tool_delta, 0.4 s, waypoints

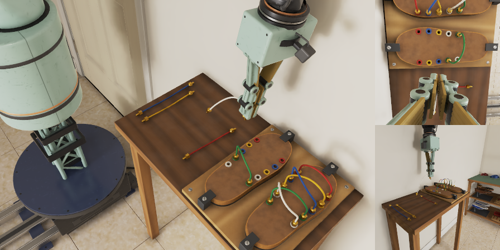R 145 586 563, -11 99 -2, -84 -11 -52, 3. Base. Camera 760, 0 75 66, 100 0 0

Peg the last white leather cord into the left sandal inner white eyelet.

R595516566510459497501 B500500500
